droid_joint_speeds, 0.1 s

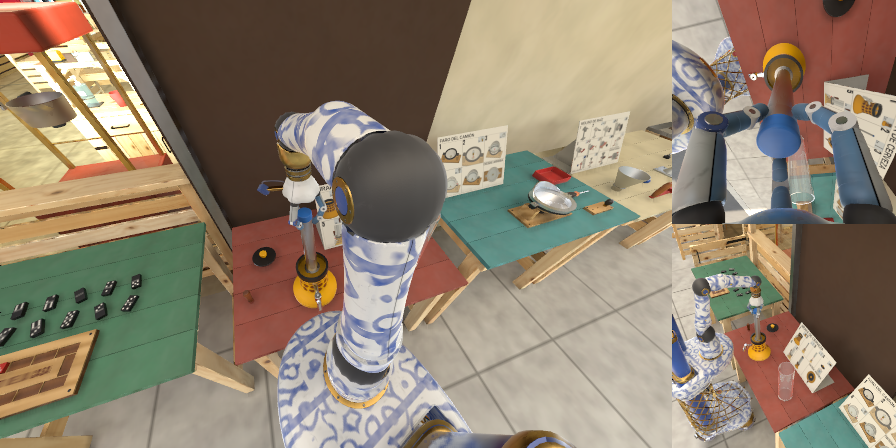R joints 72 3 59 110 -2 69 47, 406 -87 410, -1 2 -100, 52 -85 -2, 34, tips 0 -28 146, 20 7 146, -25 6 146. Torso joints 571. Base. Camera 2 104 873, 54 -40 -74, -60 -80 0

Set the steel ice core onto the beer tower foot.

[-0.15, -0.11, -0.25, 0.06, 0.12, -0.02, 1.98, 0.86, 0.000, 0.000, 0.000, 0.000, 0.000, 0.000, 0.000, 0.000, 0.000, 0.000, 0.000, 0.000, 0.00]
